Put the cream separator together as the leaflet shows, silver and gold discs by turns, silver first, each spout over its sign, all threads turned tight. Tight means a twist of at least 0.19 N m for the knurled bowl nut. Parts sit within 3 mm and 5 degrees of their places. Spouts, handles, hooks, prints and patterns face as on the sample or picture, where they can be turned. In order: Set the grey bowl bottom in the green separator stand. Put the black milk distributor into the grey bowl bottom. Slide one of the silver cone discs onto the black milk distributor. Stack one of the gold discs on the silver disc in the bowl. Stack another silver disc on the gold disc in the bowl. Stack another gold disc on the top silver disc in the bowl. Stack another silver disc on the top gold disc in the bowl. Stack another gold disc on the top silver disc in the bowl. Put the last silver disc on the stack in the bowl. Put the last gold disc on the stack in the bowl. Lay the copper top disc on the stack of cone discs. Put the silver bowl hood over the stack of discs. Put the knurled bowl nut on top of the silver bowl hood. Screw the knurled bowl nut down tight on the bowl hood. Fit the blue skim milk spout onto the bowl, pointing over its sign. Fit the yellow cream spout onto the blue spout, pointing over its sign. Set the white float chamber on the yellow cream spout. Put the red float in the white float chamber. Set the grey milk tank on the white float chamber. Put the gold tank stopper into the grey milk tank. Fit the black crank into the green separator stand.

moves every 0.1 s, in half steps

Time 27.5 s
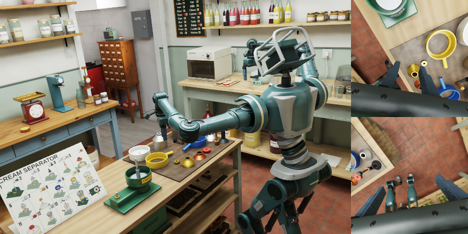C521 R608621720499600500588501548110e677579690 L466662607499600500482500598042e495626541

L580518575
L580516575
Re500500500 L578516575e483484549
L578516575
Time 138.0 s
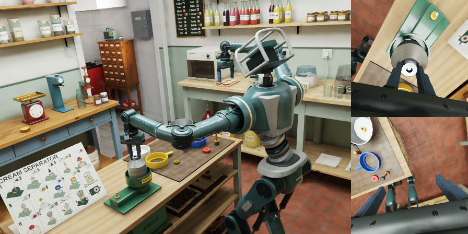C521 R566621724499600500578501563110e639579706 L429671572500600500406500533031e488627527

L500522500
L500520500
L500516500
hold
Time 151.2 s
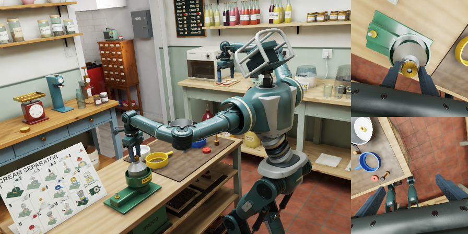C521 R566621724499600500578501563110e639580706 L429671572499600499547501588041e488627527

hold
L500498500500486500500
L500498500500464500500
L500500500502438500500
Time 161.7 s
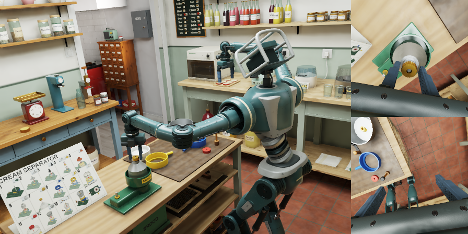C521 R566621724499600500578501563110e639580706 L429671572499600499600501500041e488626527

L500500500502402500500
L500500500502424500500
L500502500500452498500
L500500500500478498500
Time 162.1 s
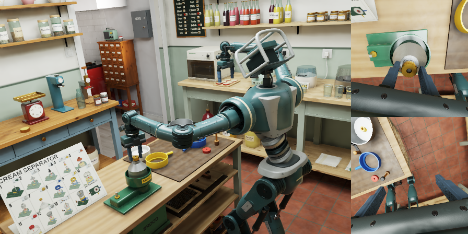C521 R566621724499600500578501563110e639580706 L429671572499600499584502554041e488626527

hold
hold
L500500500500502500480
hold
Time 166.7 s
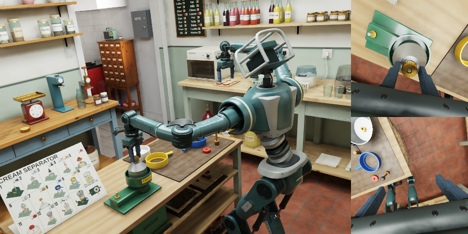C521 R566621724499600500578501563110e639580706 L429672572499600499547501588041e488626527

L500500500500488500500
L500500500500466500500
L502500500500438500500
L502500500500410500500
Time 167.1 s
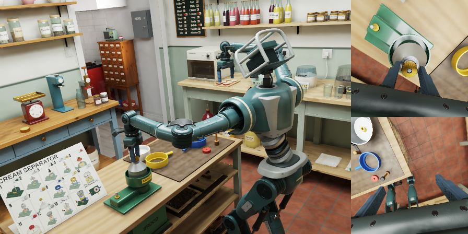C521 R566621724499600500578501563110e639580706 L429672572499600499524501597041e488626527

L500500500500394500500
L500502500500390500500
L500502500502390500500
L500500500502390500500
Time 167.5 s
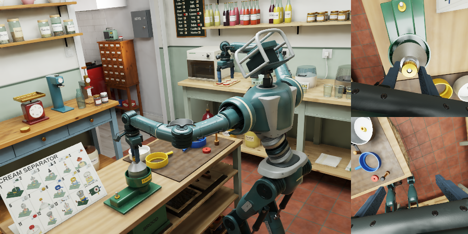C521 R566621724499600500578501563110e639580706 L429672572499600499446501584041e488626527

L500498500502390500500
L500500500502388500500
L500500500500388500500
L500500500500390500500
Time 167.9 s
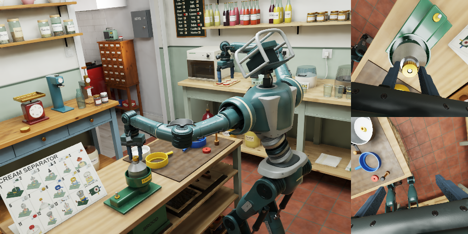C521 R566621724499600500578501563110e639580706 L429672572500600499402500517041e488626527

L500500500502390500500
L500500500502388500500
L500500500502388500500
L500500500502390500500
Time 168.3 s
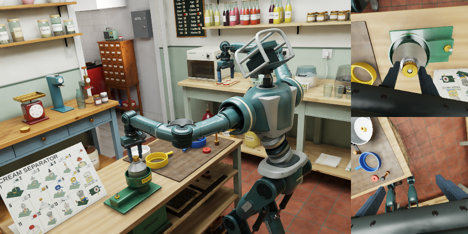C521 R566621724499600500578501563110e639580706 L429672572500600499421499439041e488626527

L500500500502390500500
L500500500502390500500
L500500500500390500500
L500500500500388498500
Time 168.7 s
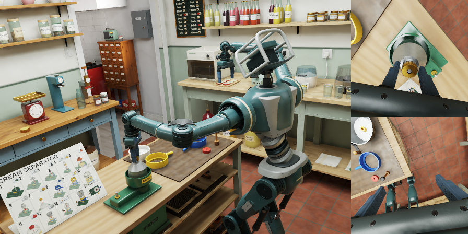C521 R566621724499600500578501563110e639580706 L429672572499600500481500402041e488625527

L500500500502388498500
L500500500502390500500
L500500500500390500500
L500500500500388500500
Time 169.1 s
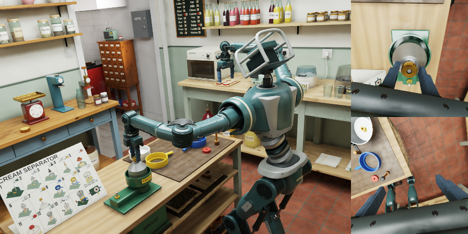C521 R566621724499600500578501563110e639580706 L429672572499600500567500426041e488625527

L498500500502388500500
L500500500502390500500
L500500500500390500500
L500500500500390500500
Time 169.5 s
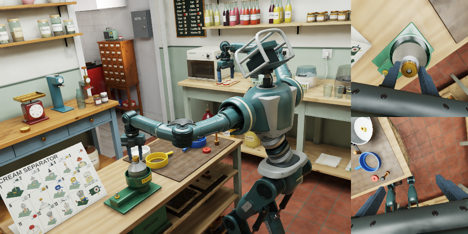C521 R566621724499600500578501563110e639580706 L429672572499600499600501500041e488625527

L500500500502402500500
L500500500502424500500
L500500500502450500500
L500500500500478500500
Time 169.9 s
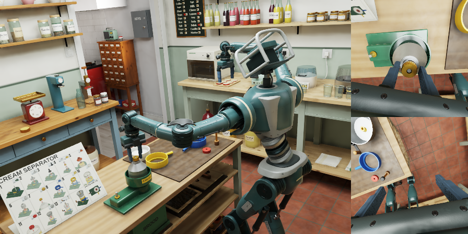C521 R566621724499600500578501563110e639580706 L429672572498600499584502555041e488625526

hold
hold
L500500500500500500480
hold
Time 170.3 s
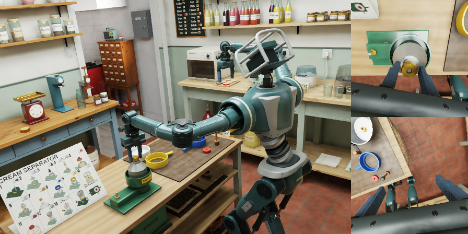C521 R566621724499600500578501563110e639580706 L429672572498600499583502556041e488625527

hold
hold
L500500500500514500500
L500500500500536500500
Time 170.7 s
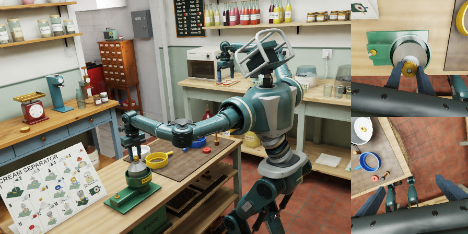C521 R566621724499600500578501563110e639580706 L429672572498600499583502556031e488625527

L500500500500562500500
L500500500498588500500
L500500500498604500500
L500500500498610500500
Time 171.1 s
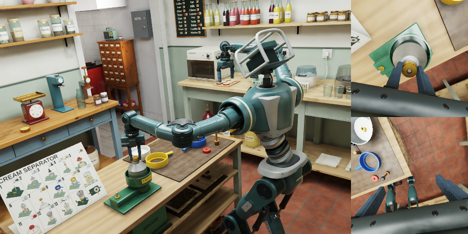C521 R566621724499600500578501563110e639580706 L429672572499600499600501506031e488625527

L500500500498612500500
L500500500498612500500
L500500500500610500500
L500500500500610500500
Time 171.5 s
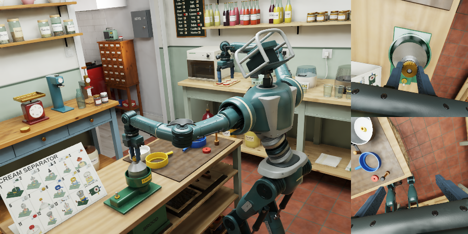C521 R566621724499600500578501563110e639580706 L429672572499600500564500424031e488625527

L500500500498612500500
L500500500498612502500
L500500500500610502500
L500500500498610500500
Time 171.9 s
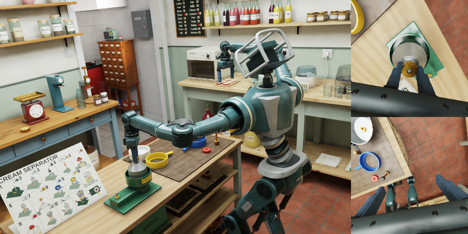C521 R566621724499600500578501563110e639580706 L429672572499600500487500401031e488625527

L500500500498612500500
L500500500498612500500
L500500500498610500500
L500500500498610502500
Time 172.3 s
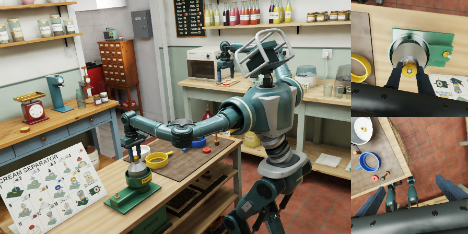C521 R566621724499600500578501563110e639580706 L429672572500600499418500442031e488626527

L500500500500612502500
L500500500500612500500
L500500500498610500500
L500500500498610502500
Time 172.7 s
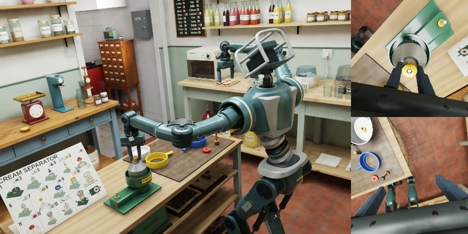C521 R566621724499600500578501563110e639580706 L429672572500600499401500511031e488626527

L500500500498612500500
L500500500500612500500
L500500500500610500500
L500500500498610500500
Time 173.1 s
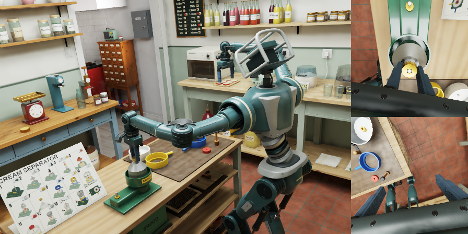C521 R566621724499600500578501563110e639580706 L429672572499600499450501586031e488625527

L500500500498612500500
L500500500498612500500
L500500500498598500500
L500500500498576502500
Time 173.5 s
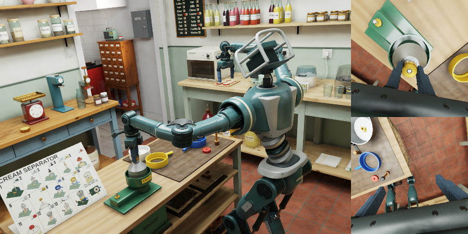C521 R566621724499600500578501563110e639580706 L429672572499600499526501596031e488625527

L500500500498548502500
L500500500498522500500
hold
hold
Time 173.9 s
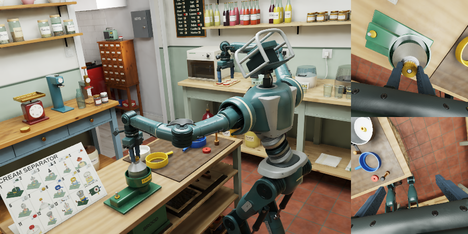C521 R566621724499600500578501563110e639580706 L429672572499600499547501588031e488625527

L500500500500500502511
hold
hold
hold
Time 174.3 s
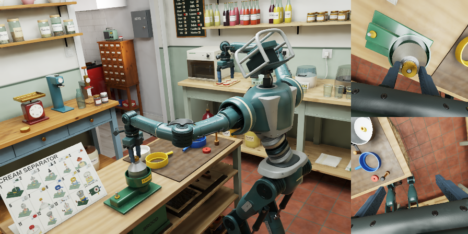C521 R566621724499600500578501563110e639580706 L429672572499600499547501588042e488625527

L500500500500496500500
L500500500500476500500
L500500500500452500500
L500500500500424500500
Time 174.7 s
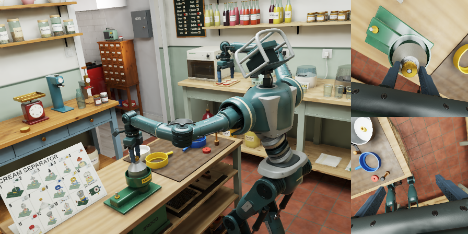C521 R566621724499600500578501563110e639580706 L429672572499600499530502595042e488625527

L500500500502402500500
L500500500502392500500
L500500500502390500500
L500500500502388500500
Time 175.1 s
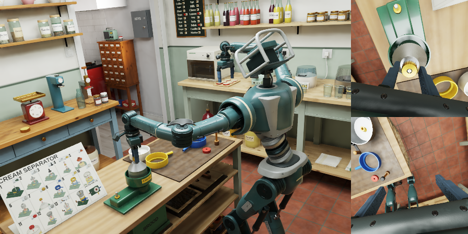C521 R566621724499600500578501563110e639580706 L429672572499600498456501590042e488625527

L500500500502388500500
L502500500502390500500
L502500500502390500500
L500500500500388500500
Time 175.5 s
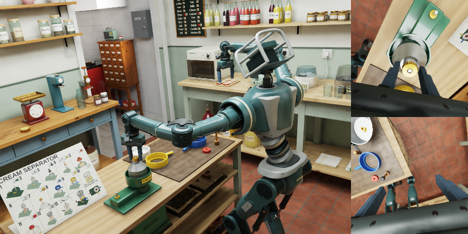C521 R566621724499600500578501563110e639580706 L429672572499600499404500528042e488625527

L498500500500388500500
L500500500502390500500
L500500500502390500500
L500500500502390500500
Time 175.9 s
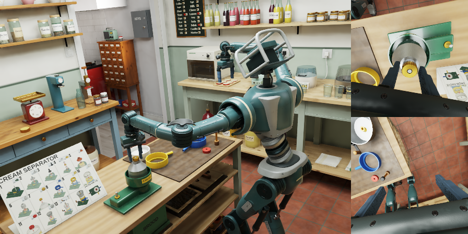C521 R566621724499600500578501563110e639580706 L429672572500600499410499457042e488625527

L500500502502388500500
L500500500500388500500
L500500500500390500500
L500500500502390500500
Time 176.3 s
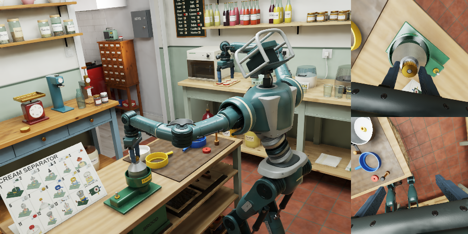C521 R566621724499600500578501563110e639580706 L429672572500600499481499402042e488625527

L500500500502390500500
L500500500500390500500
L500500500500388500500
L500500500502388500500
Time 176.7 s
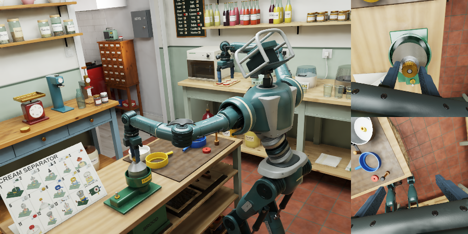C521 R566621724499600500578501563110e639580706 L429672572499600499551500414042e488625527

L500500500502390500500
L500500500500390500500
L500500500500388500500
L500500500502388500500
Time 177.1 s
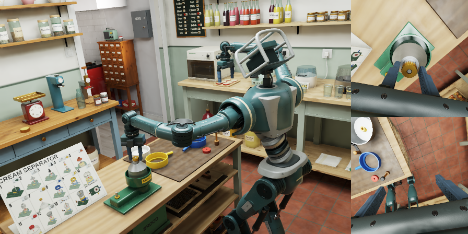C521 R566621724499600500578501563110e639580706 L429672572499600499598501479042e488624527

L500500500502394500500
L500500500502412500500
L500500500500436500500
L500500500500466500500
